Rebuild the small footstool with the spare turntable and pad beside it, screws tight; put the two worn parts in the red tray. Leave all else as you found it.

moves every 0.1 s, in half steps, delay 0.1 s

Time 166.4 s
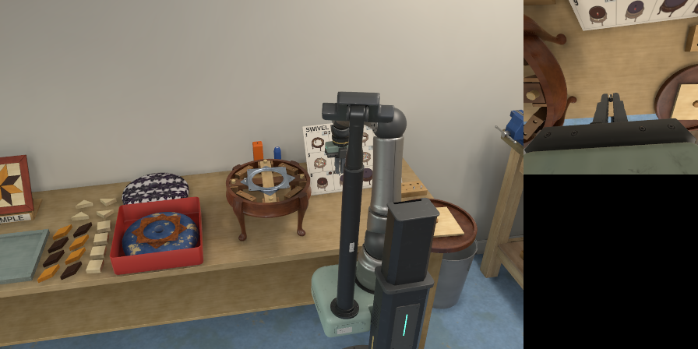C533 R559755648500600500599500516008e584664567

R405470461
R405472463
R405474463
R403478463
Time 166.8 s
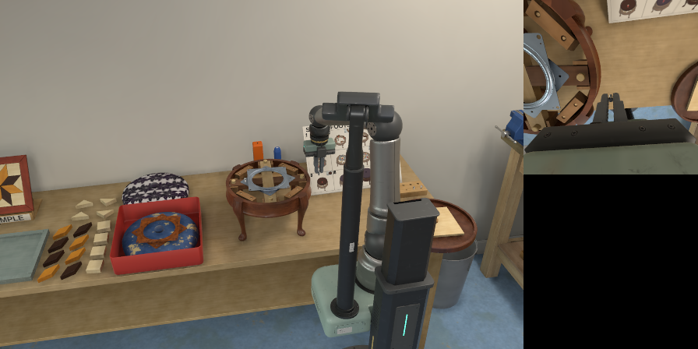C533 R538749639500600500599500516008e580663564

R403486461e492504523
R401490462
R403498465
R401506464500498500500
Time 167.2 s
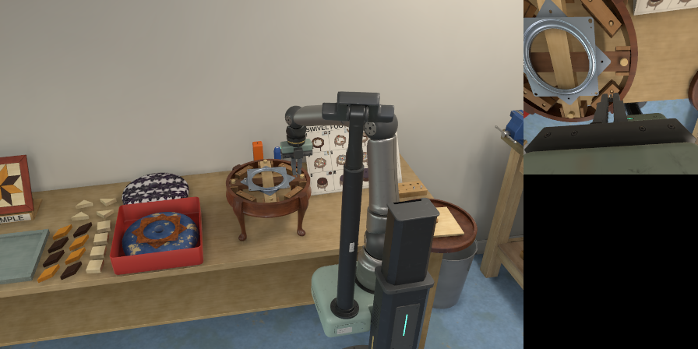C533 R517745631500600500599500515008e577664568

R405518465
R417530470
R448538482
R477538492
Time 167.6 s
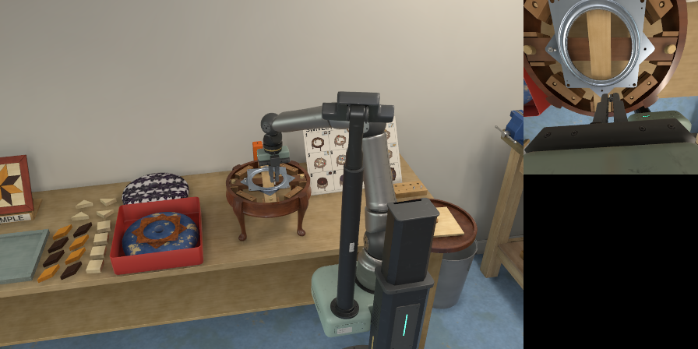C533 R496749624501600500599499516008e571668578

R494524496
hold
hold
hold
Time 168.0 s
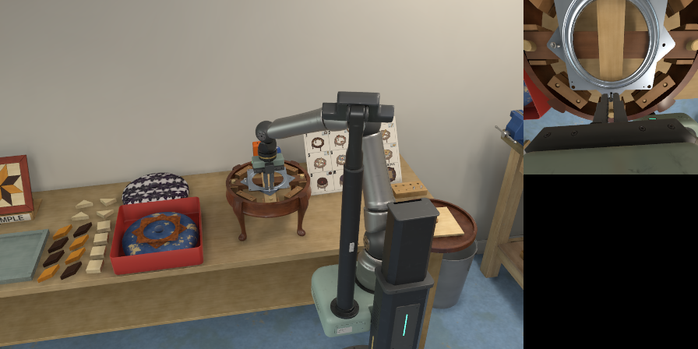C533 R493754622500600500599500516008e569669581

R502506500
R502512502
R500514502
R500512500
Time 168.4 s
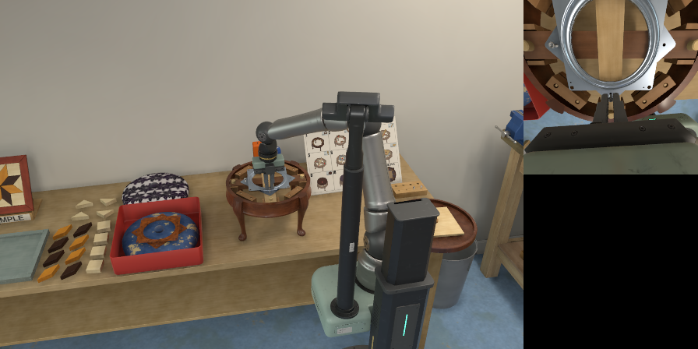C533 R494755623500600500599500516008e569669581

hold
R500502500
hold
hold
R500500500500500500513
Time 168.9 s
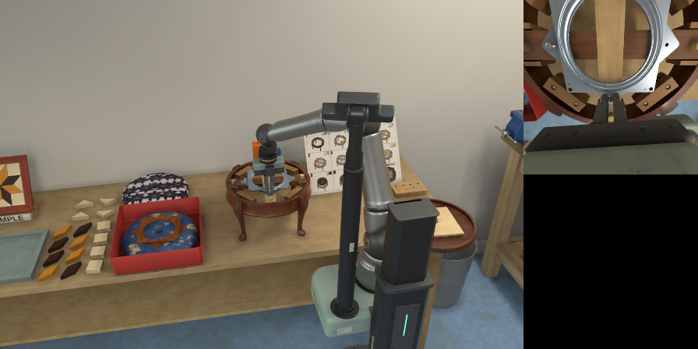C533 R494757623500600500599500516008e569669582

hold
hold
hold
R502488500
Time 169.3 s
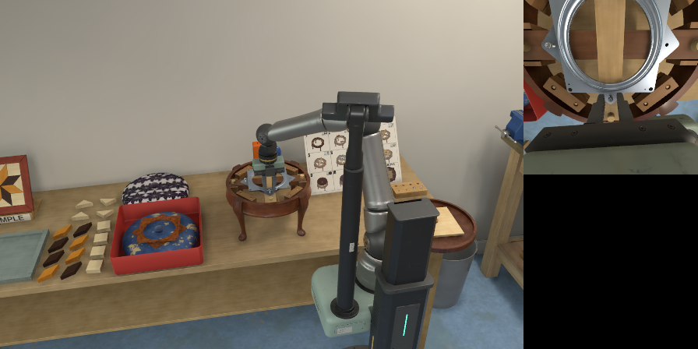C533 R494757623500600500599500516021e569669582

R504470502
R523458508
R554460520
R583470530
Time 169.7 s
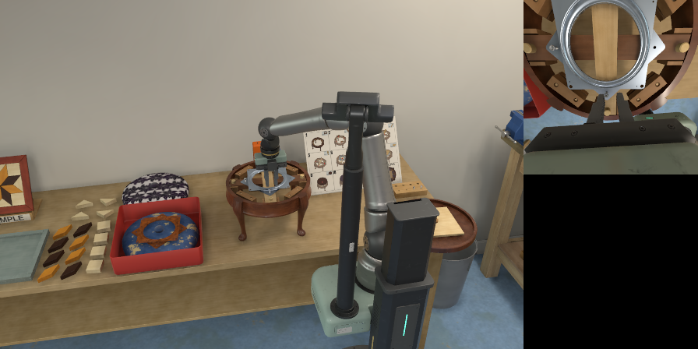C533 R497750624500600500599500516021e570668579

R597486535
R603498538
R605506538
R605512538
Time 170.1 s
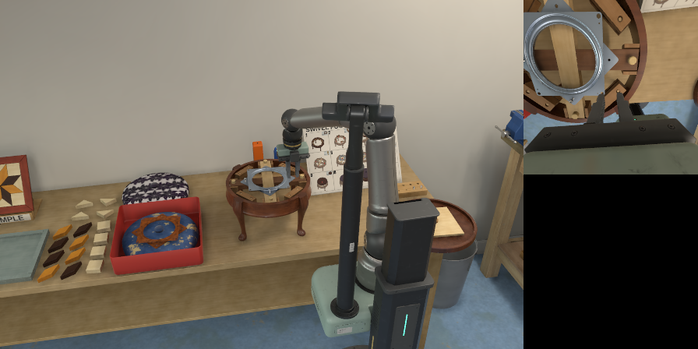C533 R519748632500600500599500516021e577664569

R603516538
R603520540500502500500
R601526538
R601528538
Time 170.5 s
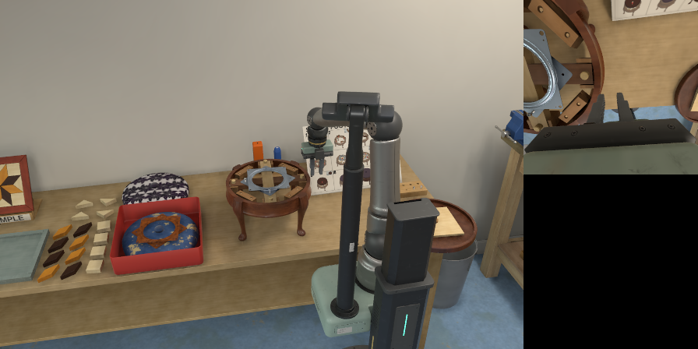C533 R542752640500600500599501516021e580663564

R601530540
R599532538
R599532538
R599532538e535510533
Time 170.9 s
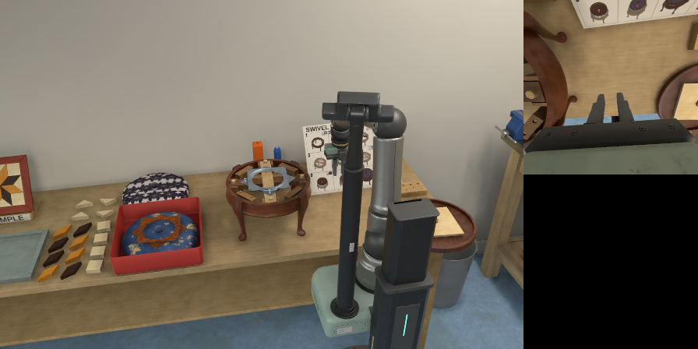C533 R564758649500600500599500516021e584664568

R599532540
R599532540
R599534538
R601534538
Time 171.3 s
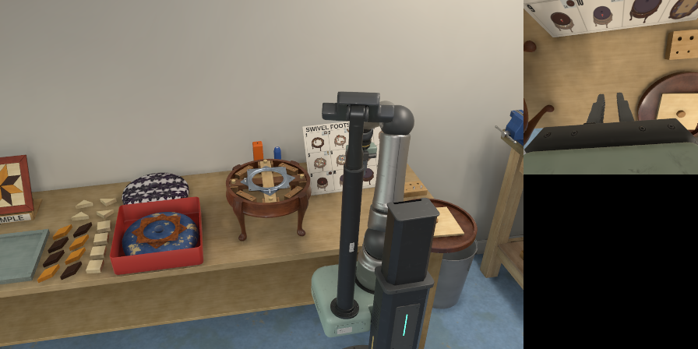C533 R586766657500600500599500516021e592667576

R599532538
R597532539
R599534538
R599534538
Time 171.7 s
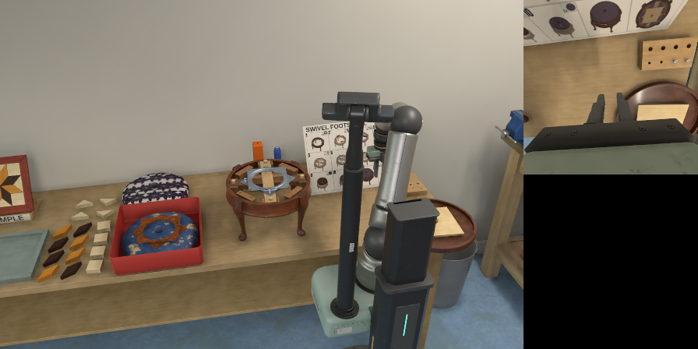C533 R607773666500600500599500516021e601671585

R597534539
R597536539
R597540539502502500500e555546540
R595546537e557550540
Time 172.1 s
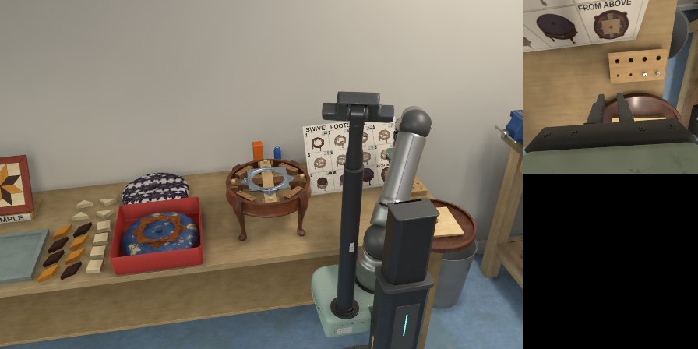C533 R629781674500600500599500516021e612680595

R587554533e551554540
R566556527500500498500e539548535
R537550515e526536526
R515534507
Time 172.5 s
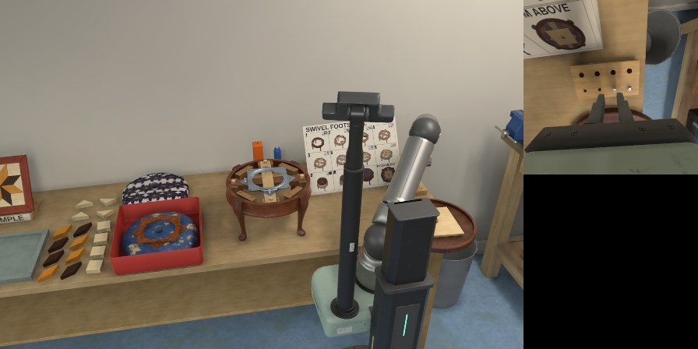C533 R646792681500600499599500515021e623691603

R504516502
hold
hold
hold
hold
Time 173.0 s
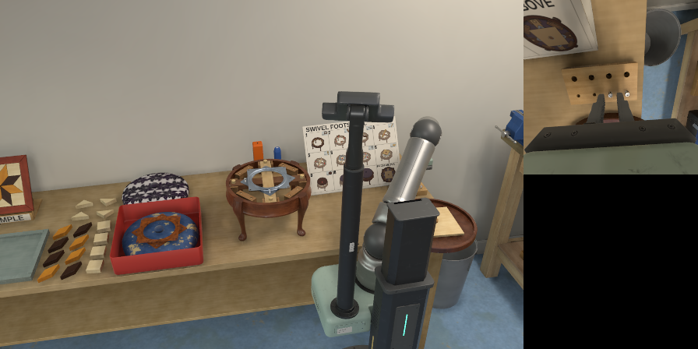C533 R647796681500600500599500515021e625694605

R500506502
R500514502
R500518500
R500514500
R500508500
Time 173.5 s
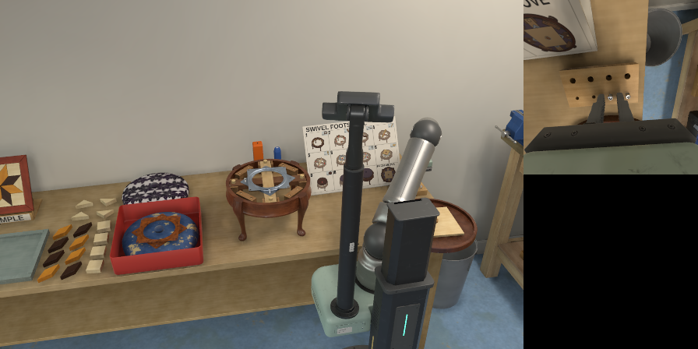C533 R647798682500600500599500515021e625695606

R500504500
hold
R500500500500500500479
hold
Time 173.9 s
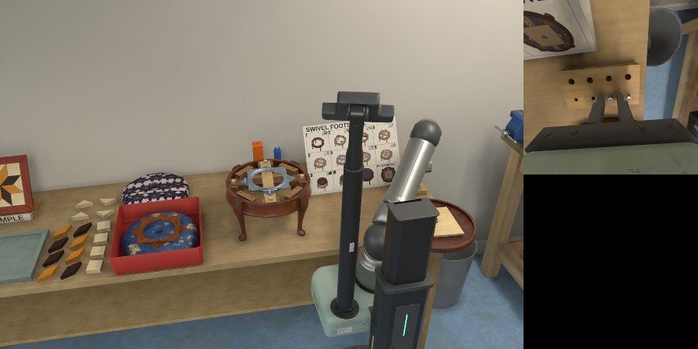C533 R647799682500600500599500515021e626695606

hold
hold
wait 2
R500488500
R498472500
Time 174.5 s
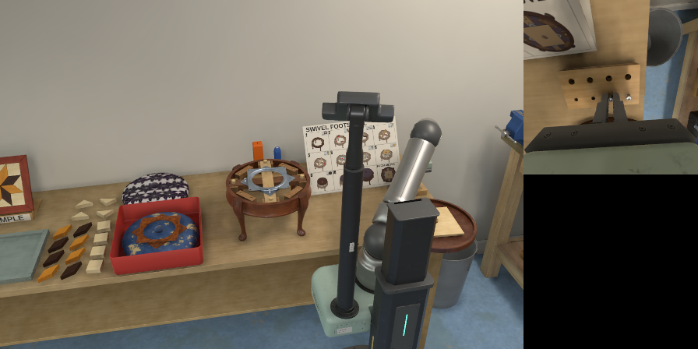C533 R647799682500600500599500515008e626695606

R494452498
R486438497
R459434489
R430436481
